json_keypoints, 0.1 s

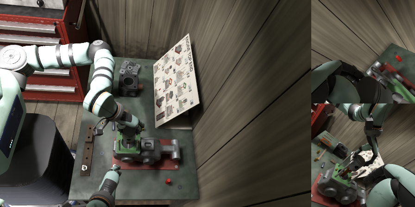R 475 -185 1081, 8 20 -98, 37 91 21, 49, tips 12 -3 105, 13 82 105, 6 37 62. L 520 1 1045, 0 0 -100, -100 -1 0, 45, tips 12 -10 105, 18 -68 105, 3 -67 105. Base. Camera 512 -331 1797, 12 51 -85, 99 -2 13
{"right": {"points": [466.1, -208.1, 1198.2, 462.6, -216.2, 1073.6, 488.1, -153.2, 1088.1], "thumb": [12.4, -2.9, 104.7], "index": [12.7, 81.5, 105.3], "middle": [5.5, 36.6, 62.2]}, "left": {"points": [521.0, 0.6, 1165.1, 487.9, 0.7, 1045.3, 553.0, 1.0, 1045.0], "thumb": [12.5, -9.5, 104.6], "index": [17.8, -67.7, 105.3], "middle": [3.2, -66.8, 105.0]}, "base": [0.0, 0.0, 0.000]}

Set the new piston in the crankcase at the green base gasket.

{"right": {"points": [466.0, -208.3, 1198.1, 462.6, -216.3, 1073.6, 488.0, -153.5, 1088.1], "thumb": [12.6, -2.7, 104.8], "index": [12.7, 81.7, 105.3], "middle": [5.5, 36.4, 62.7]}, "left": {"points": [520.6, 1.7, 1164.1, 495.2, 0.9, 1044.2, 545.6, 1.1, 1044.1], "thumb": [13.7, -30.9, 101.3], "index": [17.7, -53.6, 103.2], "middle": [3.5, -58.8, 103.1]}, "base": [-0.1, 0.1, 0.000]}
